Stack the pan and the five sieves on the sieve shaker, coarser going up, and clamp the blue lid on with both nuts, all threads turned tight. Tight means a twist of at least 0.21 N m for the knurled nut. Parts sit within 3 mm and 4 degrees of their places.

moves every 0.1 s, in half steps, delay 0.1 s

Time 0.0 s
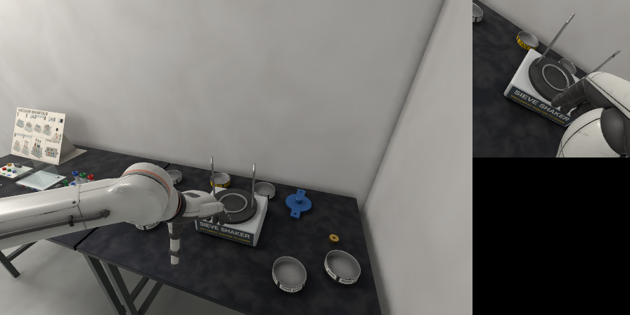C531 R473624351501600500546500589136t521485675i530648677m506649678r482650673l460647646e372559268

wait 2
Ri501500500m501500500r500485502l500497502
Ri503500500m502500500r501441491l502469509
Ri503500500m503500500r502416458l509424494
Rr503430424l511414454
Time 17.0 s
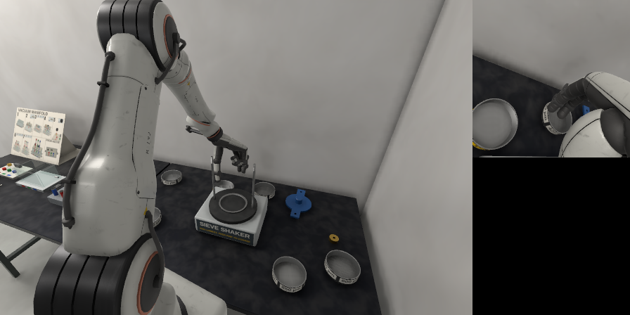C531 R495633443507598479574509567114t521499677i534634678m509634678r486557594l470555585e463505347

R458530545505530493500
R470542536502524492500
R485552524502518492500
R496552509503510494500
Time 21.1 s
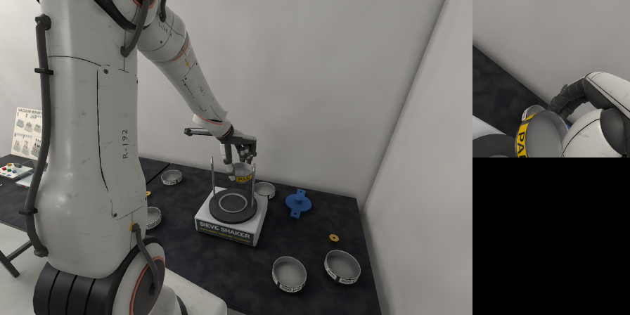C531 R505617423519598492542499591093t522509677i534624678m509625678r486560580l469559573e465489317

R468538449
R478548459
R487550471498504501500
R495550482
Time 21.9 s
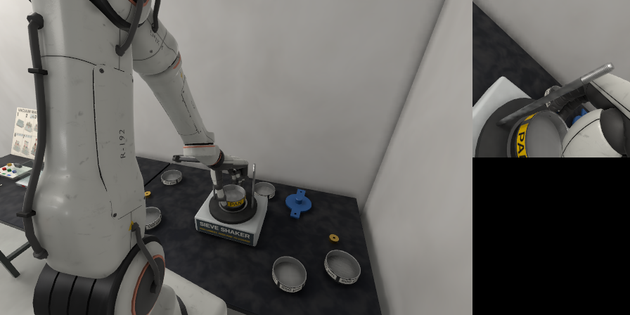C531 R497633409519598491541501591093t522509677i534624678m509625678r486560580l469559573e464489318

hold
R504500498502500499500
R505504497501500497500
R505512497501500497500
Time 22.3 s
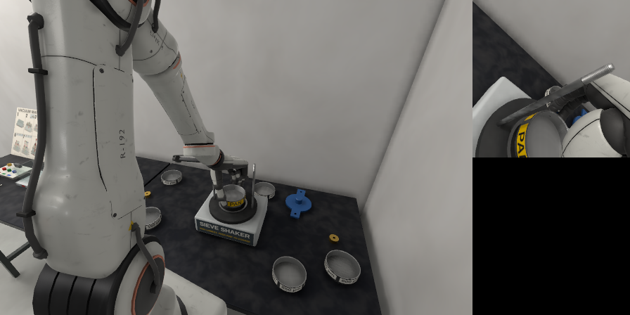C531 R497633409519598491541500591093t522509677i534624678m509625678r486560580l469559573e464489318

R501516497
R501516497
R501512497
R501506497
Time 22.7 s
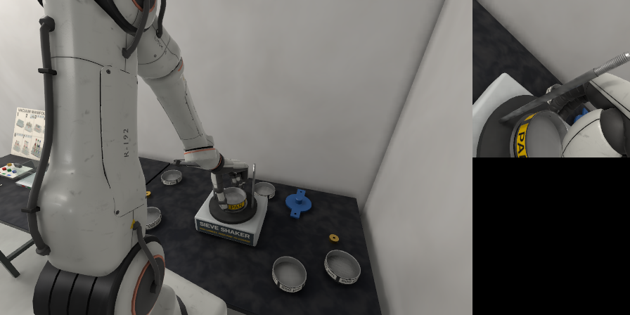C531 R498636409520598491541500591093t522509677i534624678m509625678r486560580l469559573e465490321

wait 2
Rt501509500i500496500m500495500
Rt501500500i500500501m500499500
R502498499t500499500i500501500m500501500
R502494499
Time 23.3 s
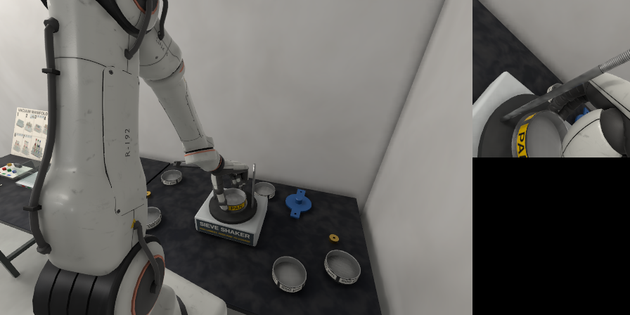C531 R498637409520598491541500591095t522508677i534624678m509625678r486560580l469559573e465490322

R500478500t499500500i500501500m500501500
R499458498t500499500i500502500m500502500
R499442498t500493500i500507500m500508500r500499502l500499502
R499438498t500491500i500508500m500508500r500496505l500500504
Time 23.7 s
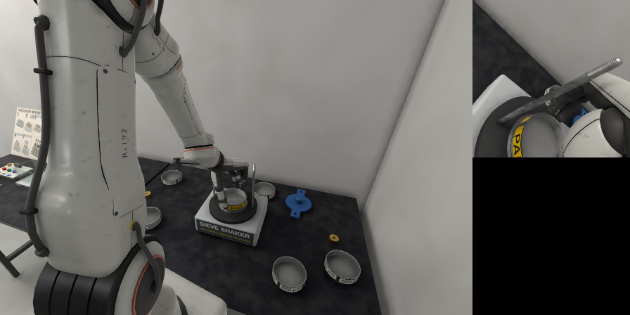C531 R498633409520598492541499591098t521507677i534626678m509627678r486560580l469559573e464489318

R492436502t500493500r500498508l500499505
R482432505500498500500r500499506l501497508
R464424508499496498500r500500504
R445424507499496498500r500500503l501498504
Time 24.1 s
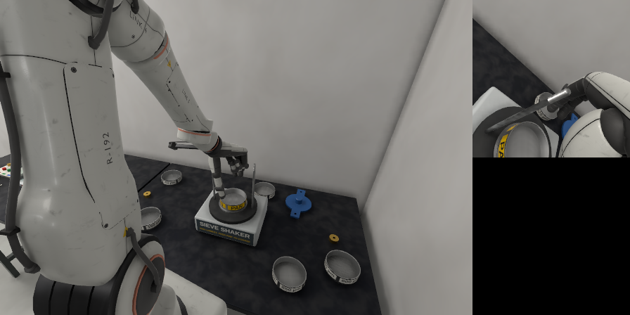C531 R496618409521598493540499592114t521498677i534634678m509634678r486557587l469557579e462486306

R427434507501496497500r500500503l501500503
R412450506500496496500r500500503
R401472505r500500503
R398494504499496498500r500500503l500500501
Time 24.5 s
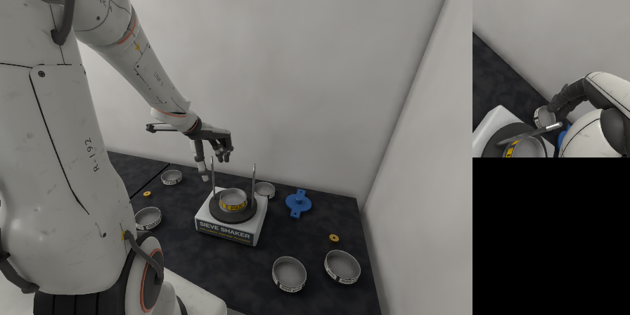C531 R480604411524597494537497593115t521498677i534634678m509634678r486557591l470556584e459485296

R399518501
R404536499499496503500
R408550497
R410554496
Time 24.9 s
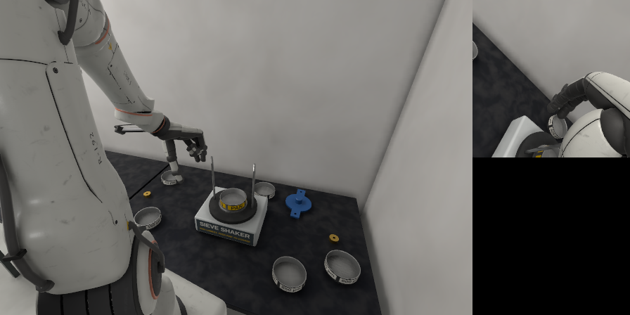C531 R458606412525597494535496593115t521498677i534634678m509634678r486557594l470556585e456485301

R415558493499498503500
R415562493498496505500
R418564494
R418564494498498505500
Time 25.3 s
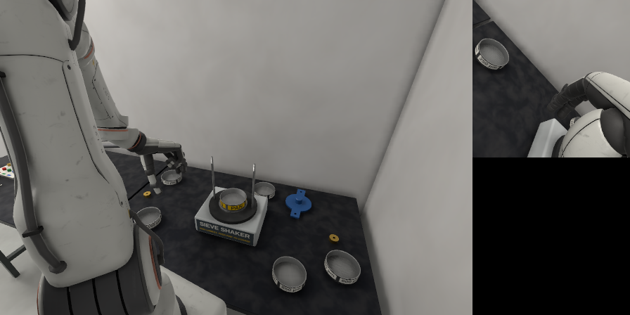C531 R439619411524597494534498594115t521498677i534634678m509634678r486557594l470556585e449488312

R422566494498498505500
R427568495501498506500
R434572494500498504500
R443572494500498504500
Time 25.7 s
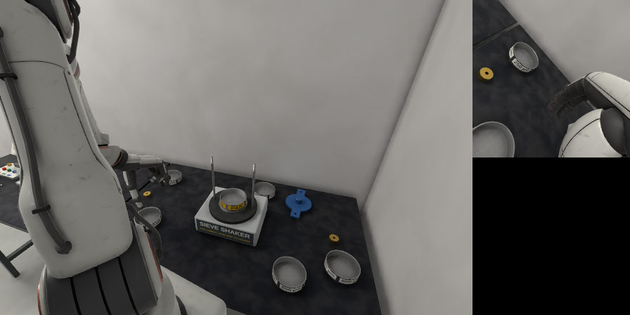C531 R421634410522597493533499594115t521498677i534634678m509634678r486557594l470556585e438494323

R464560496500498504500
R487546498
R497522499
R502506499
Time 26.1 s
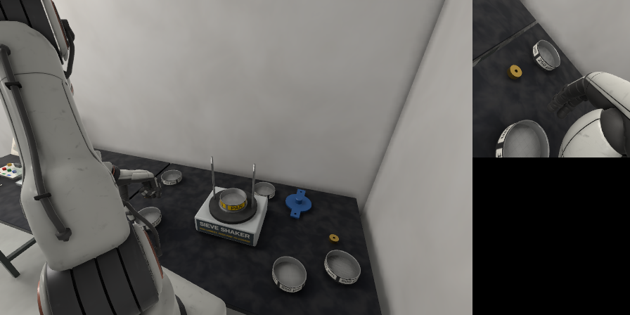C531 R412648409520598493532500595115t521498677i534634678m509634678r486557594l470556585e429501332

hold
hold
hold
hold
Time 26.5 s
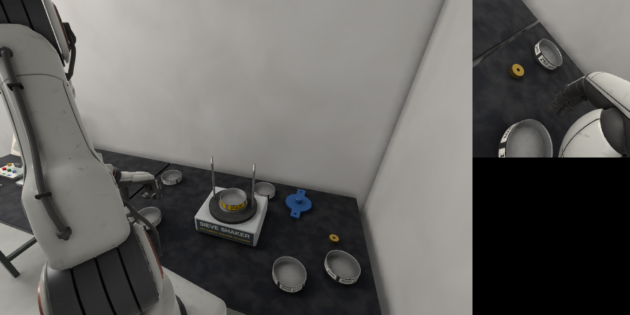C531 R412649409520598493532500595115t521498677i534634678m509634678r486557594l470556585e428501332

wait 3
R498516496
R496534493t500502500i500499500m500497500
R498544492i500501500m500499500
R500542496t500507501i500498500m500496500r500501497l501500497
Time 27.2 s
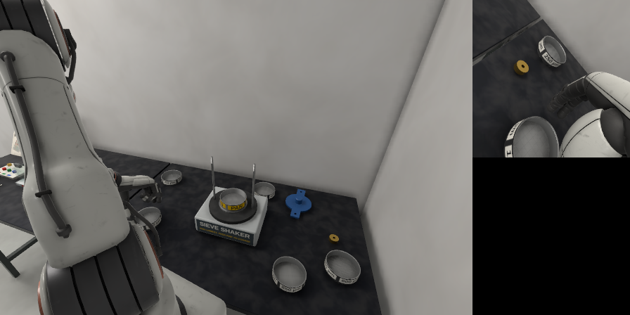C531 R411654408520598493532500595113t521499677i534633678m509633678r486557594l470556585e427503334

R501534497t500504500i500497500m500496500r499500500l501500500
R502522499t500508500i500491500m500490500r500500501
R502510499t500509499i500490499m500489500
Rt500509500i500490500m500495500
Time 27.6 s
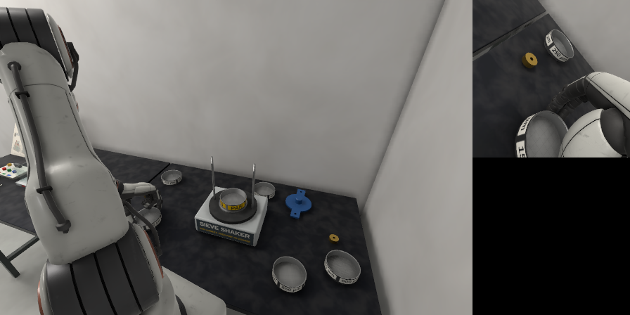C531 R411661408520598493532501595099t522506677i534627678m509626678r486557594l470556585e423508338

Rt500501500i500502500m500499500
Rt500508501i499500501m500496500r500500497l500500497
Rt500515500i499496500m500492499r500500496l500500496
Rt500517500i499493500m500491499r500500496l501500496
R502496499t500517500i500492500m500489499r500500496l501501496
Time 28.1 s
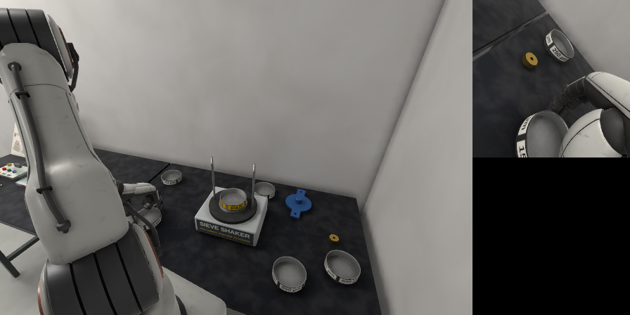C531 R411661408520598493532500595095t522508677i533625679m509625678r486557592l470556582e423508338

R504484498t501517500m500488499r500500496l501501496
R507470496500502500500r500500496
R523454488500508500500m500489499r500501496l500501497
R542440480500514500500t500518499r499501496l500501497
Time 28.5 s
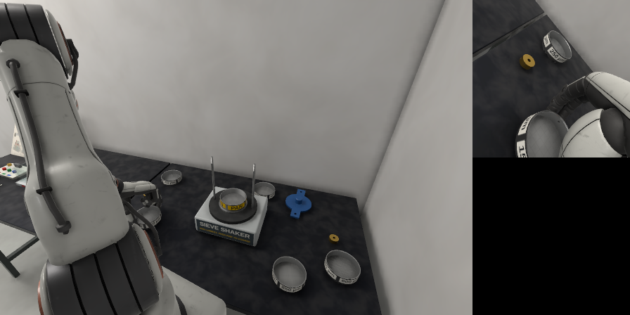C531 R412658408519598493532500595094t522509677i534624678m509624678r486557587l470557578e425506337

R560434473500522500500
R573434466500526500500r499501496l500501497
R578438463499528498500
R581442464499528498500
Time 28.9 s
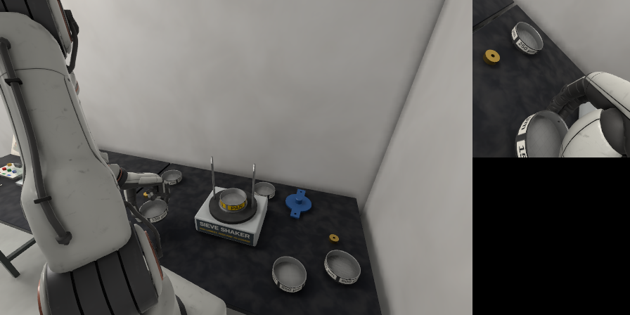C531 R424645402517598491546500589094t522509677i534624678m509624678r486558582l470558574e434496327

R583444465497528499500r500502499l500501499
R585442464497526499500
R586444466498524496500
R587446468498524496500r500502499
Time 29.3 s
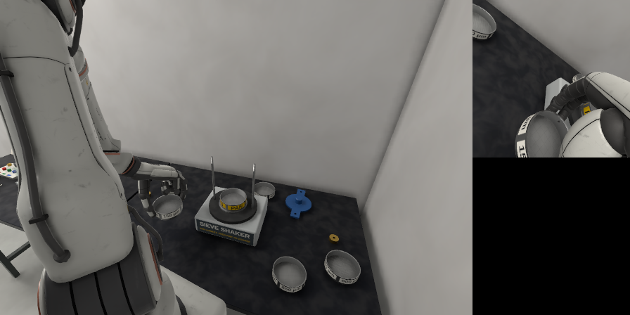C531 R442632394514598487564501577094t522509677i534624678m509624678r486559580l469559572e446489315

R590448473499522498500
R594450477499518498500
R597452487
R595458500
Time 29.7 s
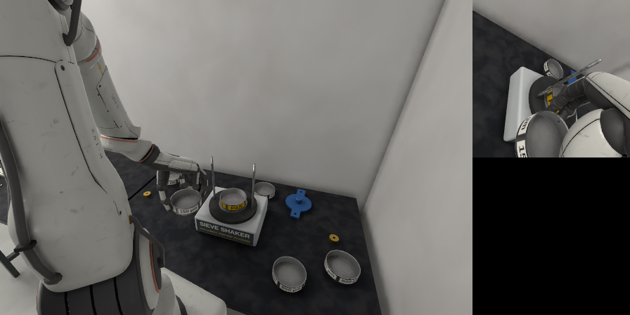C531 R461621388512598485575501566094t522509677i534624678m509624678r486561579l469560572e455485302

R594464516498490496500
R593470530500478496500
R580482539501470497500
R565494545502466499500
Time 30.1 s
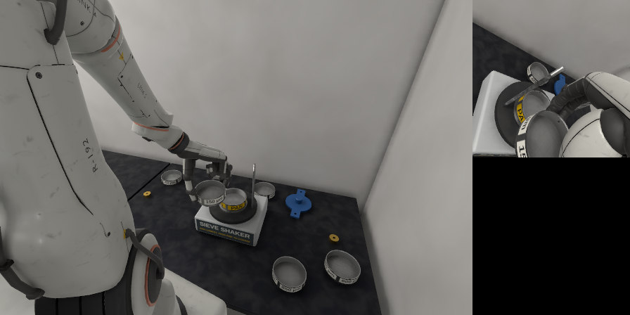C531 R482613392514598485570501571094t522509677i534624678m509624678r486561579l469560572e459484294

R551506550503466496500
R541520553503466496500
R533536550504470498500
R527548542504478498500
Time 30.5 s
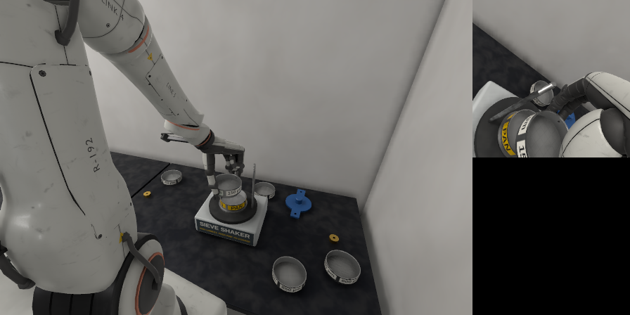C531 R494615403517598488550502587094t522509677i534624678m509624678r486561579l469560572e460485300

R514550527504488498500
R506542511503496501500
R501524502503498501500
hold
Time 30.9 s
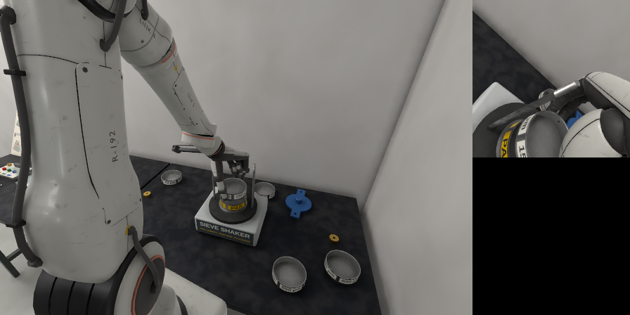C531 R498626409518598490540501591094t522509677i534624678m509624678r486561579l469560572e464487312

hold
hold
hold
R500500496501500497500
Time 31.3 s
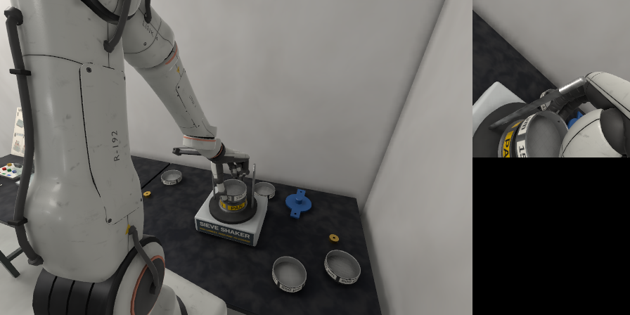C531 R498627409519598491540500592094t522509677i534624678m509624678r486561579l469560572e464487313

R499504494
R500508496
R501512497
R501514497
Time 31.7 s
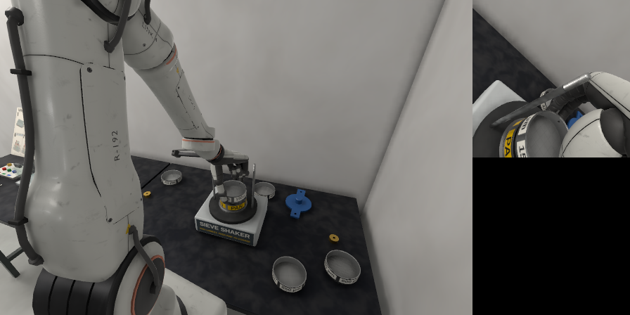C531 R498628409520598492540500592094t522509677i534624678m509624678r486561579l469560572e464488314

R501512497
hold
hold
hold
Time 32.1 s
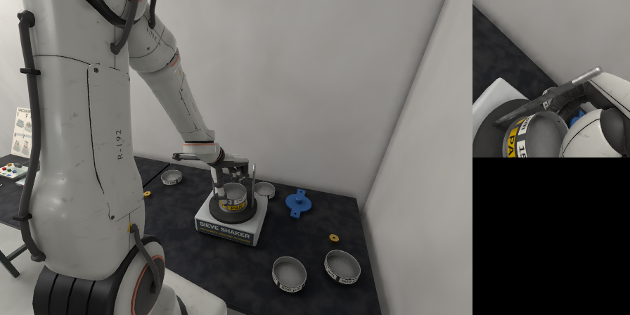C531 R498630409520598492540500592094t522509677i534624678m509624678r486561579l469560572e464488316

Rt500509500i500496500m500495499
Rt501500500i500500501m500499500
Rt500499500i500501500m500501500
R501494497
R499478498i500501499m500501500
R500458500t500499500i500502500m500502500
R496444502t500492500i500508500m500508500r500499502l500499502
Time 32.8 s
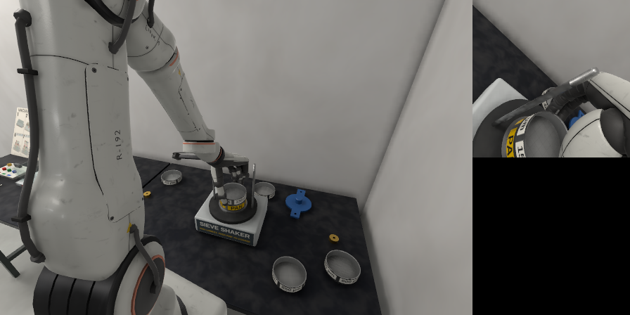C531 R498628409520598492540500592098t522506677i534625678m509626678r486561579l469560572e464488314

R489442506i500508500m500509500r500495505l501496504
R469440519498498501500t499494500m500506500r500499507l500498506
R449442532496496502500r500499505l502497506
R431452550496496502500r500499503l501499507
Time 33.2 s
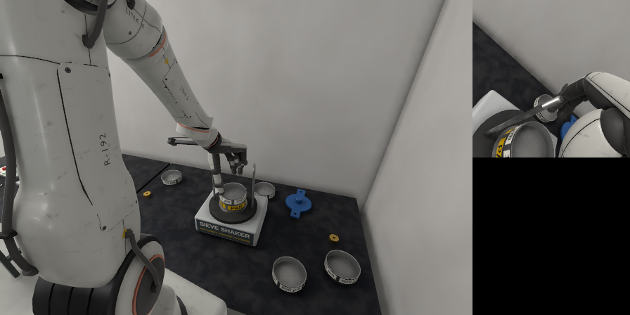C531 R495616411520598492540500592114t522499677i534633678m509634678r486558584l469556576e461486306

R423470559496498502500r499501505l501499506
R420490567496498502500r499501505
R421506569496496502500r500501504
R425520567
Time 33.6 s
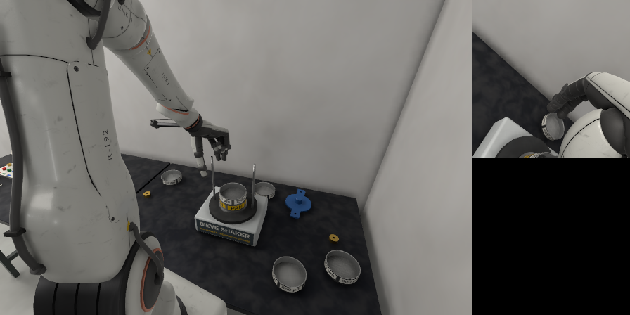C531 R478609423519598490538502593115t521498677i534634678m509634678r486559590l470555584e459487311

R426528569r500499502
R427534568503498501500
R430536564503496501500r500499501
R430540564r500499501
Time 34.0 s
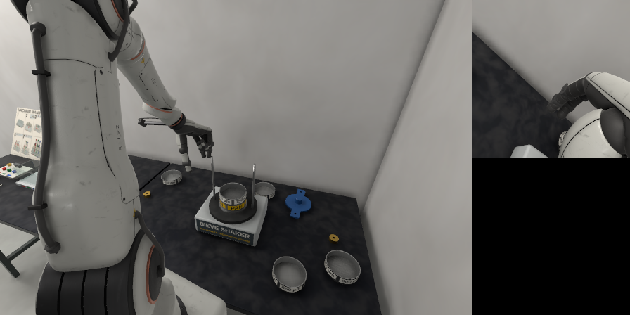C531 R461615439519597488536504593114t521498677i534634678m509634678r486558593l470555584e454493328

R432540563504498500500
R432542563
R430544564505496502500
R430546564
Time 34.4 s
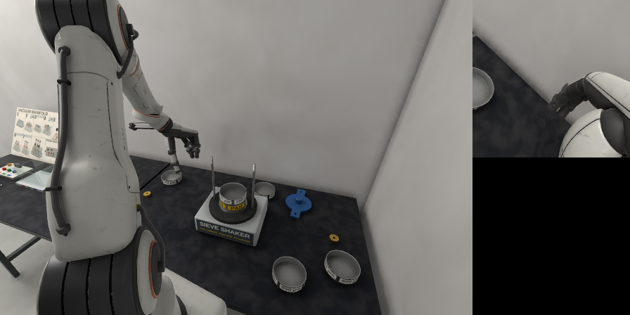C531 R445624453520597489535503594114t521498677i534634678m509634678r486557594l470555584e446503343

R433544562505498502500
R433546562504498500500
R435548561504498500500
R440552557505498502500
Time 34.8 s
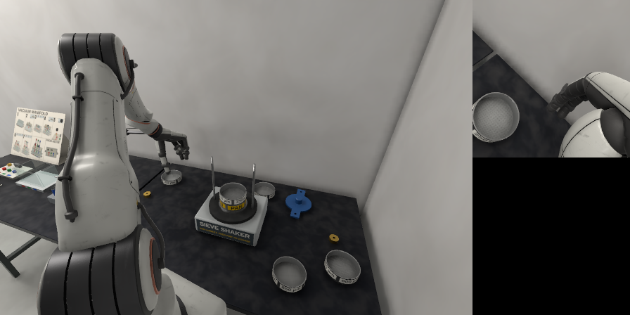C531 R430635468520598490533503594114t521498677i534634678m509634678r486557594l470555584e438517356

R447554550505498502500
R466550534
R484538517
R497520506
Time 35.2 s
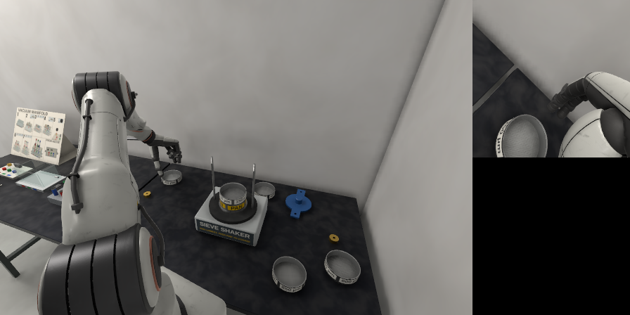C531 R418646478520598491532502595114t521498677i534634678m509634678r486557594l470555584e431534365

hold
hold
hold
hold
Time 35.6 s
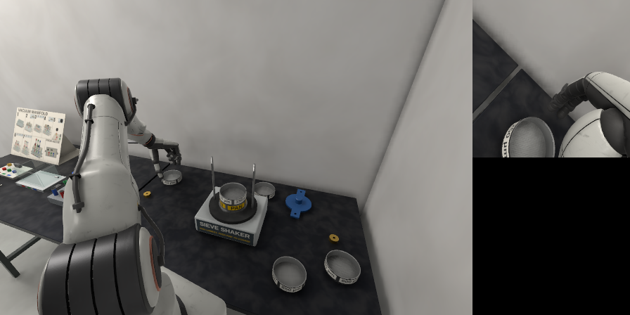C531 R417649479519598493532501595114t521498677i534634678m509634678r486557594l470555584e431536366

R502514499
R502532499502500499500t500503500i500498500m500498500
R501542497i499499500m500499500r500500499
R501540497t500508501i499497501m500496500r500501496l500501497
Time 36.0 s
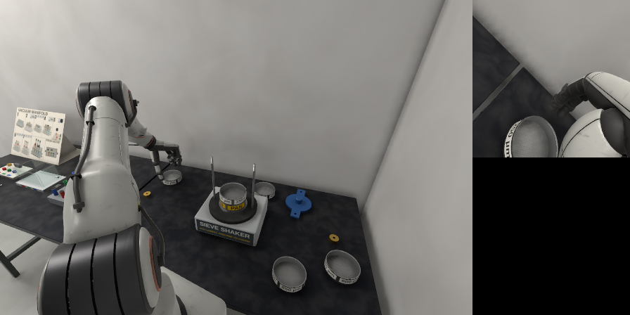C531 R417653480520598493532500595114t521499677i534633678m509634678r486557594l470555584e430538367

R501532497t500503500i500496500m500496500r500501500l501500500
R501520497t500507500i500491500m500491500r500500501
R501506497t500509499i500491499m500488499
R501500497t500499500i500501500m500499500l500500501
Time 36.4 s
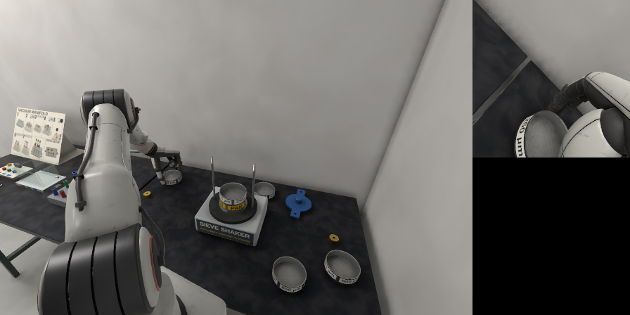C531 R417661479520598493532500595101t521505677i534628678m509628678r486558593l470555584e430543368

Rt500504500i500501500m500499500r500500499l500500499
Rt500512501i500497501m500497500r500500496l500500496
Rt501517500i499493500m500493499l501501496
Rm500492499r500500496l501501496
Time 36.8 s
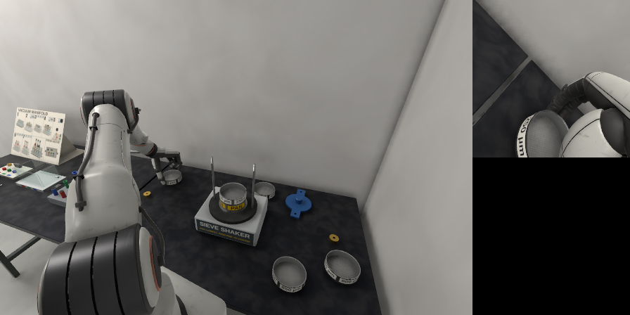C531 R417661479520598493532500595096t521508677i534626678m509626678r486557592l470555583e430543368

R501494497t501516500i500492500m500489499r500500496l501501496
R506480494t500516499i500491500r500500496
R514462493r500501496l500501497
R538446482t500517499r500501496l500501497
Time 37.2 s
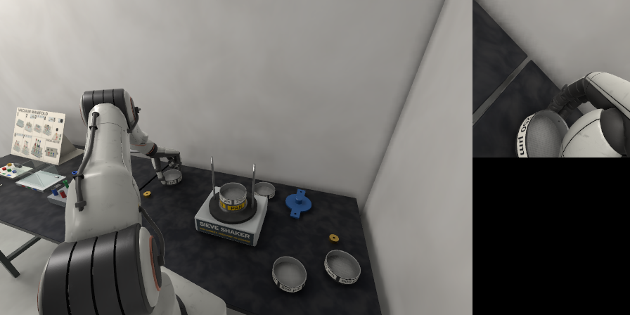C531 R418660479520598493532500595094t522510677i534625678m509625678r486557587l470557578e430541368

R564440471
R582440463r499501496l500501497
R585446460498500501500
R590448457
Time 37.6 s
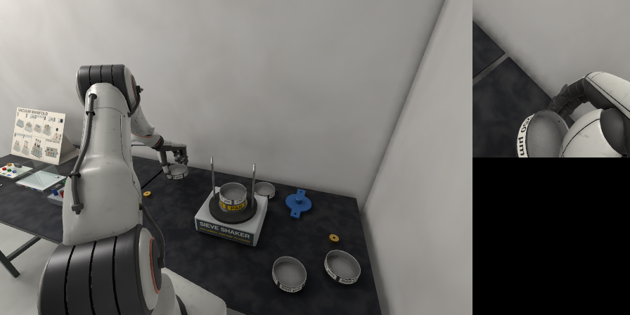C531 R430648474520598494532499595094t521509677i534624678m509625678r486558582l470558574e437527363

R591450459r500502498l500501499
R593452458
R590452457
R592452456
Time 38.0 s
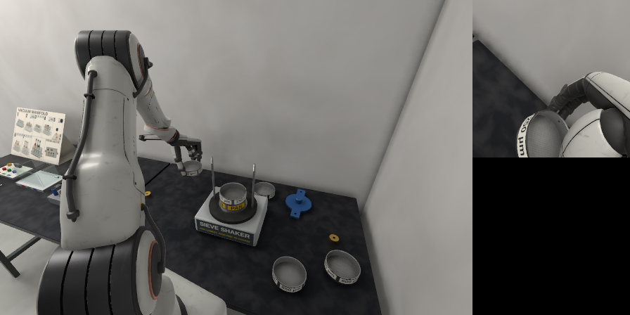C531 R450638465519598494531500595094t521509677i534624678m509625678r486560580l469559572e447513354

R594454455
R591456454
R591454454
R590454452500500500500
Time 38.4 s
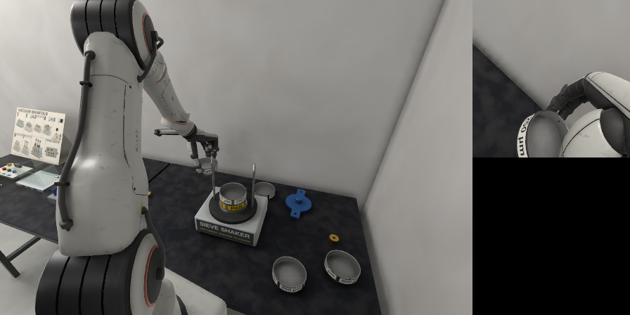C531 R470628456519598494531500595094t521509677i534624678m509625678r486560580l469559572e456503344

R588456449
R585458443
R581460439
R572462430497502499500
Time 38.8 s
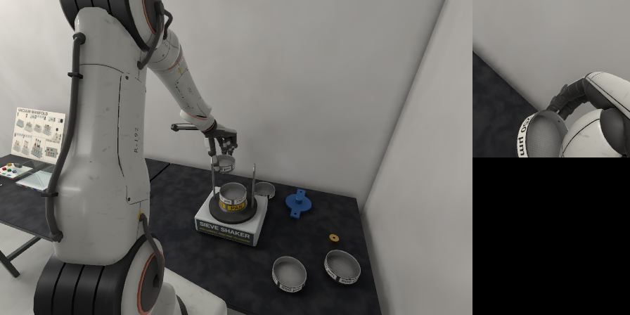C531 R490619445519598495531499595094t521509677i534624678m509625678r486560580l469559572e463495332

R562466420497504499500
R534480410499506498500
R509494402499508498500
R485510404497510499500
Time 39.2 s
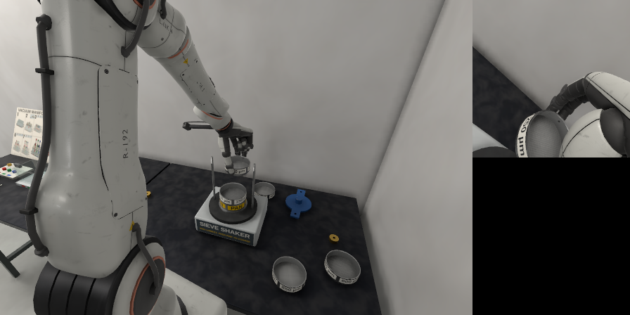C531 R503612428519598494533499594094t521509677i534624678m509625678r486560580l469559572e465489317

R473524415497510499500
R475534441497508499500
R487536466
R496524488
